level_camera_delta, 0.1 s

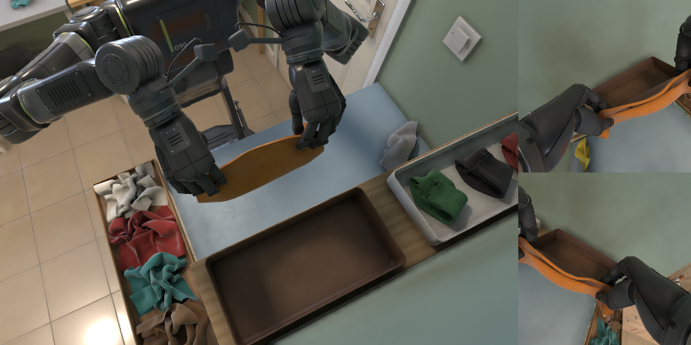R -89 515 211, 22 97 -10, 41 -18 -89, 4, tips 16 34 125, 23 53 126, 5 53 126, -12 45 121, -28 49 109. L 66 515 286, -6 97 -23, -46 18 87, 3, tips 18 -35 125, 25 -53 126, 5 -54 126, -12 -44 120, -28 -49 109. Base. Camera 1043, -3 92 40, 100 3 0

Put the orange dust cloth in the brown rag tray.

R513501473497501498496t502533485i497481491m500492495r500498499l500500500 L513501473497500500497t502467485i494517492m500509495r500500500l500499500 B500500500
